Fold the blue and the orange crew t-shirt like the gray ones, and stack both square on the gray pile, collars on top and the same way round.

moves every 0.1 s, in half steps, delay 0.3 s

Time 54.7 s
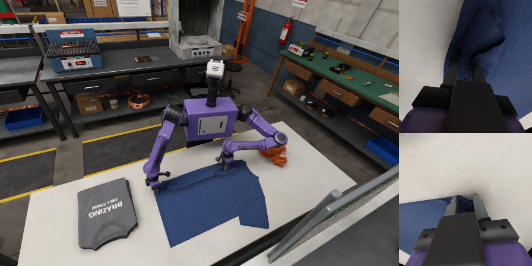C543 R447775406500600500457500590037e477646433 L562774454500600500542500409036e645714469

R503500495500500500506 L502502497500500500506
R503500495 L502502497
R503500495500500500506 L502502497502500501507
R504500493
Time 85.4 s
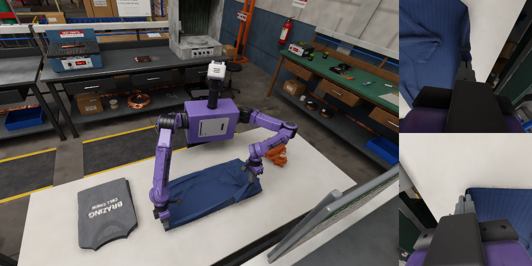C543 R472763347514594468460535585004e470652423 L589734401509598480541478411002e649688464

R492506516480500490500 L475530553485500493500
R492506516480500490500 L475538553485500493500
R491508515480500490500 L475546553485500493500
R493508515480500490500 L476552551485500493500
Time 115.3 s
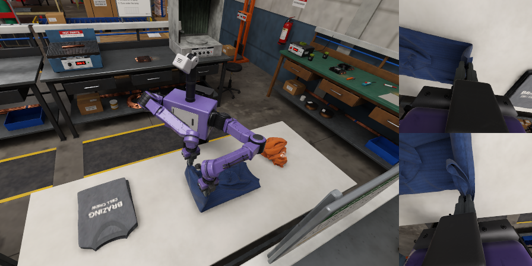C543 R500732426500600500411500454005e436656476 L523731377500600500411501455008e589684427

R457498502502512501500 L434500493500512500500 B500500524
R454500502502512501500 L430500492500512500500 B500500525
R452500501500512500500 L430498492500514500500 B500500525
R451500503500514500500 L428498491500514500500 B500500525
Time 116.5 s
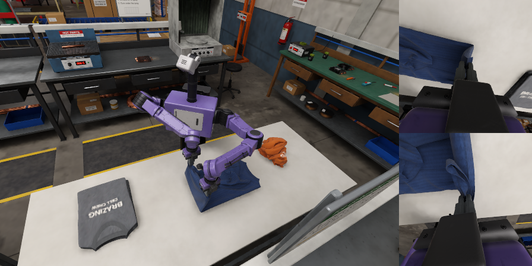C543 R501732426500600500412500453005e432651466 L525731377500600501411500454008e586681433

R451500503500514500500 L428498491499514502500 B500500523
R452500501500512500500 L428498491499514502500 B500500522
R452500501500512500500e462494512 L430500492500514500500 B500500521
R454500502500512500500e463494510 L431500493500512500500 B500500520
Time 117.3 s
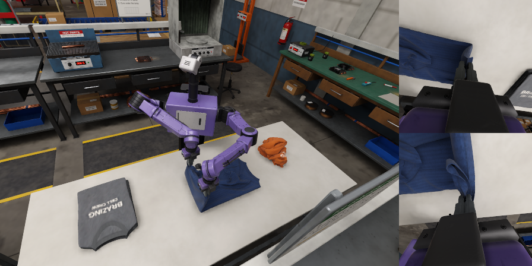C543 R500732427500600500411500454005e428648460 L523731377500600501411500455008e579681438

R466500503502510501500 L448500494497510501500 B500500514
R468500502502508501500 L452500494497510501500 B500500512
R471500501500508500500 L456500495500508500500 B500500510
R474498501500508500500 L461498495500508500500 B500500509
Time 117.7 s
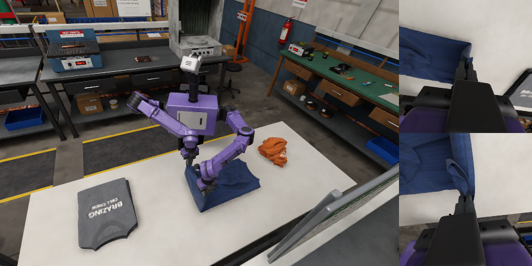C543 R499732426500600500410500456005e427647458 L521731376500600501410501456008e575681440

R476500502 L464500497500506500500 B500500508
R480500502500506500500 L471500498500506500500 B500500506
R483500501 L475500499 B500500504
R487500502500504500500 L479500499500504500500 B500500503
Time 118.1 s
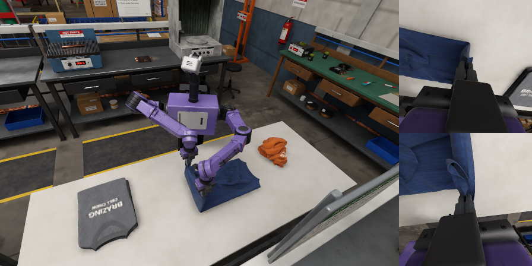C543 R497732426500600500410500457005e426646457 L519731376500600500410500457008e572681441

R487500502 L482500499
R490498501500502500500 L487500499
R492498502500502500500 L489500498500502500500
hold
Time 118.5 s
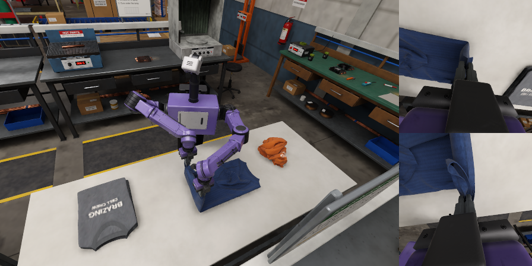C543 R496732427500600500409500458005e424646457 L517731376500600500409501458008e569681441

R497500501
L497498501
hold
hold
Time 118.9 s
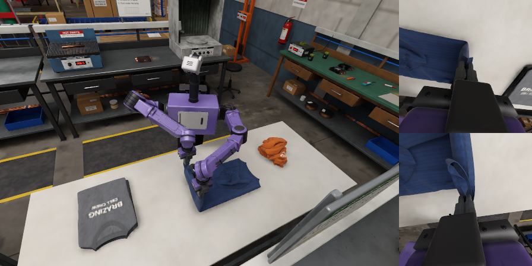C543 R495732427500600500409500459005e423646458 L515731376500600501409501459008e567681441

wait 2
Re494508494
Re479530480
Re465556465
Re455576454
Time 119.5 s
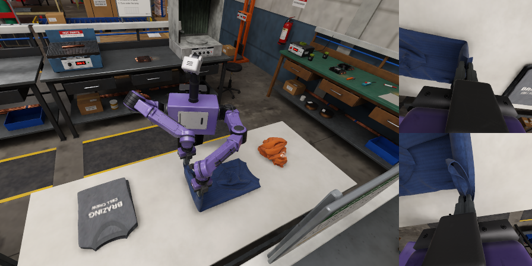C543 R494732427500600500409500459005e423646458 L515731376500600501409501459008e566681441

Re456590450
Re461596453
Re468600457
Re475602461
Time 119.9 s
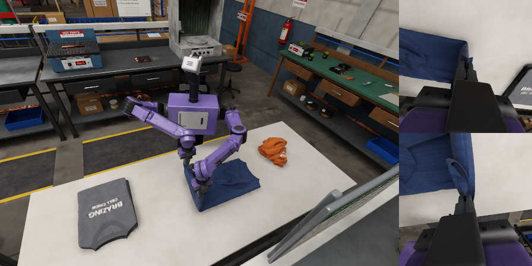C543 R495732427500600501409500459005e419652454 L515731376500600500409501459008e566681441

R500498500e483596466 L502498501
R508486502e496564476 L509486505
R517470506499500502500e514524485 L520468510499500502500
R534446514498500503500e535482493 L537444516498500503500
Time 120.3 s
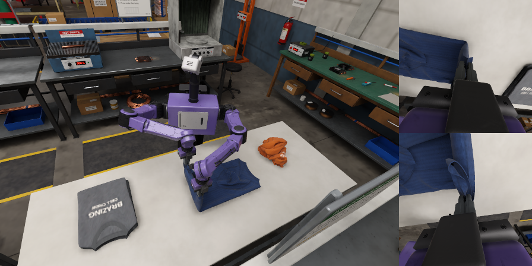C543 R495732427500600501409500459005e414667447 L515731376500600500409501459008e566681441

R550428521496500507500e555454498 L554426523497498505500
R561422527496498507500 L565420528498498508500
R564424530498498508500 L568420530498498508500
R564434530498498508500 L568430530498500508500
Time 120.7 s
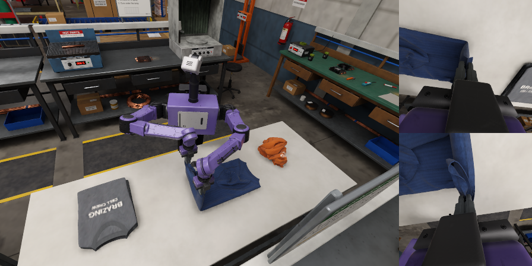C543 R497727428499600500409499459005e415673444 L518726377500600500409500459008e570679442

R563442527498500508500e574450510 L568440530498500508500
R564454530496500507500e574458510 L567452532498500508500
R564464530496500507500e574466510 L568462530496498507500
R566476531497498505500e573472511 L567474532497498505500
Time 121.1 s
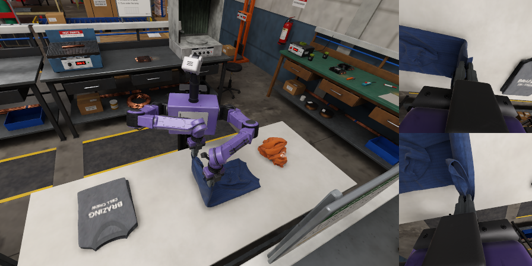C543 R507716432495600498409495458005e425664445 L528714381495600498409495459008e582674446

R564486530497498505500e571478510 L567486532497498505500
R564498530497498505500e571486510 L567498532499498506500
R562508529497500505500e570494508 L567508532500496504500
R564518530 L567518532500496504500
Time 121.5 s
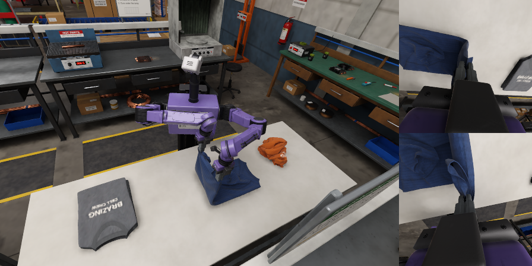C543 R517710436491600496410491458005e437658446 L538709386492600496410491458008e594672451

R563528531498500503500 L567528532500496504500
R563538531498500503500 L567538532500496504500
R563548531498500503500e571520506 L567548532500496504500
R563558531498500503500e572528504 L566558533500496504500
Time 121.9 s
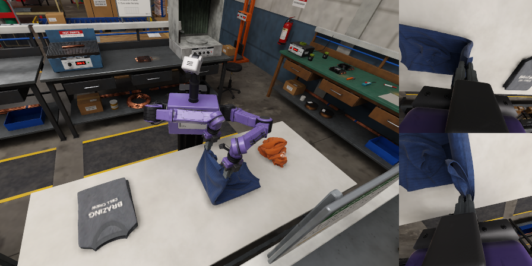C543 R527712441489599495410488458005e448657448 L549710391489599495411488457008e604674457

R563568531498500503500e572534504 L566568533500496504500
R564580530498500503500e574542505 L566578533500494504500
R563588531e573554503 L565586532
R556584527499500502500e564556502 L557584530498496503500
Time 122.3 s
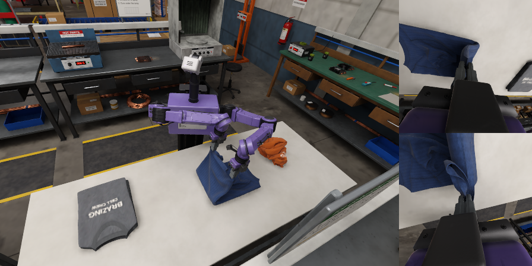C543 R536719445486599494410485458005e458659449 L559717396487599494412485455008e614679464

R545572523499500502500e553548504 L547572524
R528550515 L530550516499498502500
hold
hold
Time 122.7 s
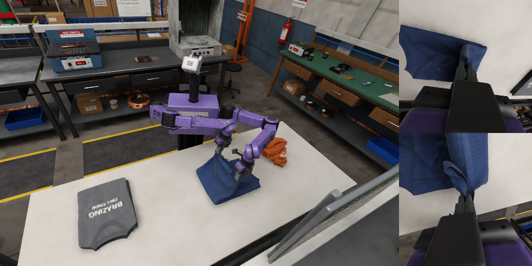C543 R546732450485599493411483459005e470666449 L569730400485599493413483453008e623686472

hold
hold
hold
hold
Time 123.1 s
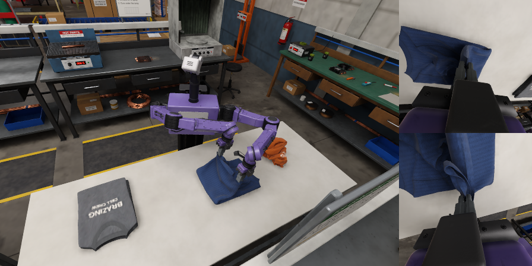C543 R548736451484599493411483459005e474670450 L572735402484598493414483453008e625688476

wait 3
L498500499 B500500501
R498500499 B500500502
L497500498 B500500505
R497500498500502500500 L494500499 B500500507
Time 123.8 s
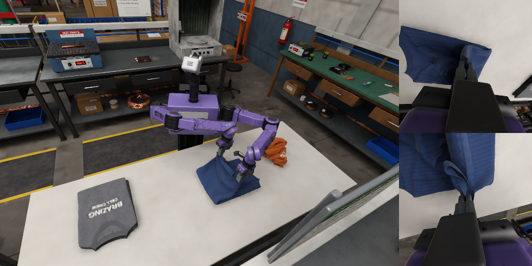C543 R548737451484599493411483459005e474670450 L572735402484598493414483453008e625688476

R495500497 L490500497500502500500 B500500509
R493500496 L487500494 B500500510
R489500495499504502500 L485500491500504500500 B500500512
R485500493 L479500488500504500500 B500500513
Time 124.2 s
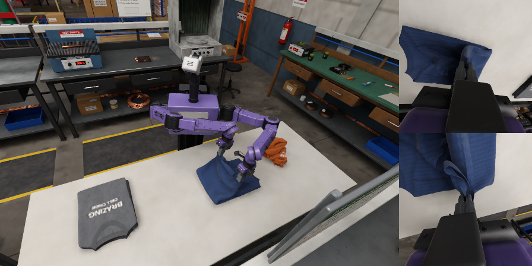C543 R549737451485599493411483458005e475670449 L573735402484599493414483452008e626688477

R485500491500506500500 L476498485500506500500 B500500515
R483498490500506500500 L470498484500506500500 B500500516
R479498488500508500500 L468498483500508500500 B500500518
R478498486500508500500 L463500480500508500500 B500500519
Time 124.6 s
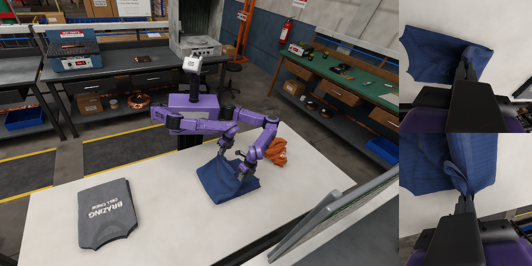C543 R550737452484598492412483456005e476669448 L575735404485599492415483450008e626688479

R476500485500510500500 L462500477499508502500 B500500521
R474500484500510500500e476498485 L458500477499510502500 B500500522
R473500483500510500500e474498484 L456500473499510502500 B500500523
R469500481500510500500e473498483 L451498473500512500500 B500500523
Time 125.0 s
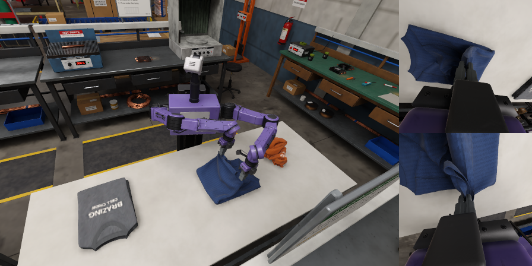C543 R551737453485598492412483455005e478668446 L576735405485599492416483449008e626687482

R468500480500512500500e472494485 L448500471500512500500 B500500524
R466500479499512502500e471494487 L444498468500512500500 B500500524
R466500479499512502500 L445500467498512499500 B500500525
R467500477501514503500 L444500466498512499500 B500500525
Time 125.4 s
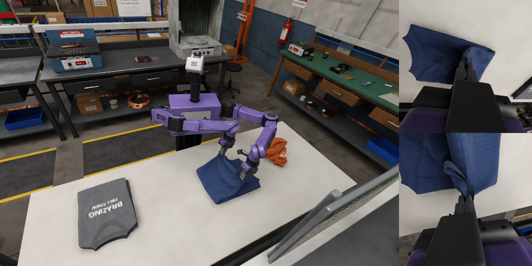C543 R552737454485599492413483454005e479668442 L578735406484598492416482448008e626687484

R467500477502514501500 L444500466498512499500 B500500526
R465498476502514501500 L441500466500514500500 B500500525
R462500477500514500500 L441498466500514500500 B500500525
R462500477500514500500 L439498465500514500500e461504453 B500500525
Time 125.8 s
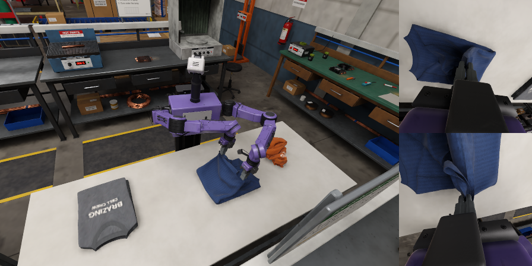C543 R553737454485598491413482454005e481667438 L579735406485599492417483448008e624686486

R462500477500512500500 L442498465499514502500 B500500525
R464498478500512500500e465498481 L442500465499514502500 B500500524
R465498476500512500500 L444500466499512502500 B500500523
R465500476500514500500 L443500467500512500500 B500500522
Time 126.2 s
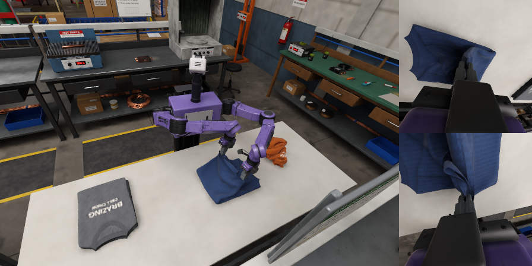C543 R553737454485598492413483454005e483665435 L579735406485599492417483447008e621685487

R467500477500514500500 L443500467500512500500 B500500521
R466500479499512502500 L444500468498512499500 B500500520
R468500480499512502500 L449498469498512499500 B500500519
R469500481499510502500 L452498471498512499500 B500500518
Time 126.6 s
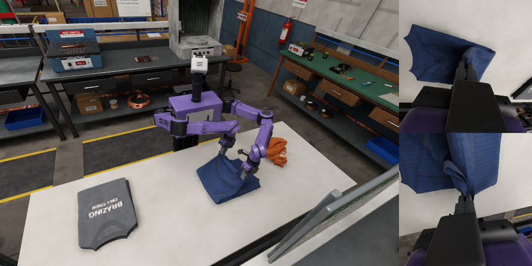C543 R553737454485599492413483454005e484664431 L579735406484598492417482448008e618686488

R473498483500510500500 L456498473500510500500 B500500516
R473498483500510500500e472500485 L457500474500510500500 B500500515
R474500484500510500500e473502486 L458500477500508500500 B500500513
R476500485502508501500 L461500479500508500500 B500500511
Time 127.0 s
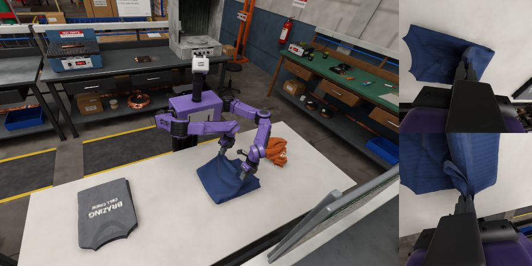C543 R552737453484598492413482455005e485662427 L577735405485598492416483449008e613685488

R479500488502508501500 L465500481500508500500 B500500509
R481500489500506500500 L469498481 B500500508
R485500491500506500500 L474498484499506502500 B500500506
R486500492 L478500486 B500500504
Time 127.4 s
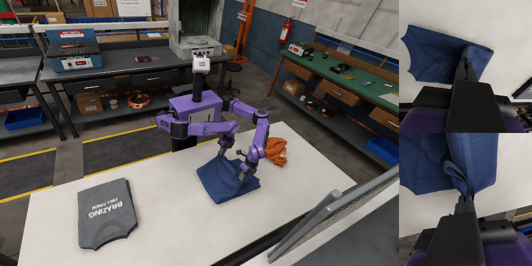C543 R551737453485598492412483456005e484662425 L576735404485599492415483449008e611685488

R490500494500504500500 L483500490500504500500
R491500495500504500500 L485500493
R493500496 L490500494500502500500
R493498496 L491500495498502499500
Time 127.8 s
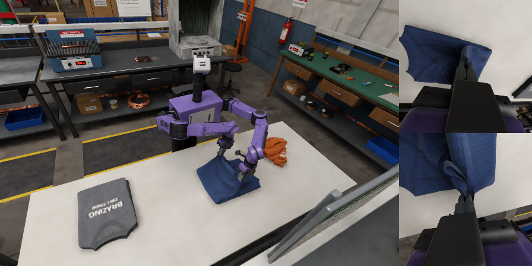C543 R550737452484598492411483457005e483662424 L574735403484598493415482451008e608685487

hold
hold
R500500500
hold
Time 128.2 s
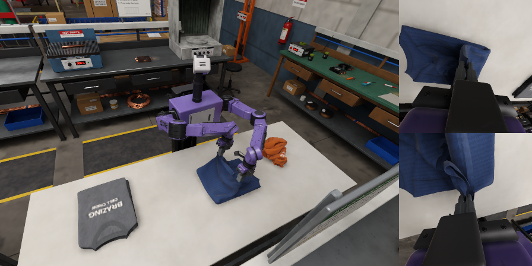C543 R549737451485599493411483458005e482662424 L572735402484598493414483452008e606685486

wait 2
R507508504 L507508504
R516516508 L516518508500498500500
R528530515 L531530514500496500500
R542542519 L544540520
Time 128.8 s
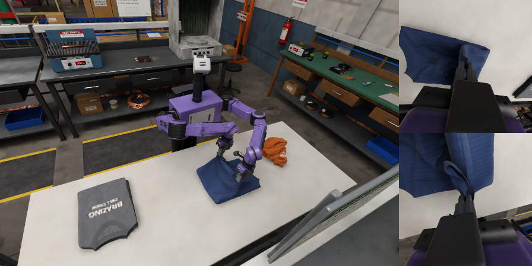C543 R548737451484599493411483458005e482661423 L572735402485599492414483452008e606685486

R549550523e555534513 L551548524502496501500
R553552525e559538515 L554552526502494501500
R554550526e560540518 L554552526502494501500
R554550526 L554552526502494501500
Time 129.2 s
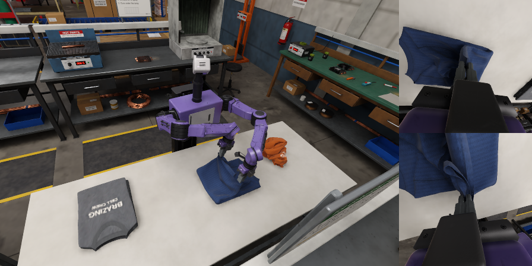C543 R553741453484598493411482458005e489664425 L576739404485599492414483451008e610688489

R554548526 L554550526502494501500
R556548527 L556548527
R557546525501500498500e551538528 L556548527501496498500
R559546526503500495500e547544526 L556546527502498497500
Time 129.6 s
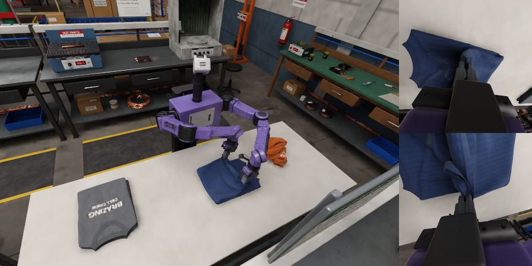C543 R560748456484598493411482458005e496669427 L583746407484598493416483449008e614691492

R559544526502500492500e542546523 L556548527504500493500
R559544526503500490500 L556546527503502490500
R559542526503500490500 L558546528503502490500
R561542527505500489500 L558544528503502490500
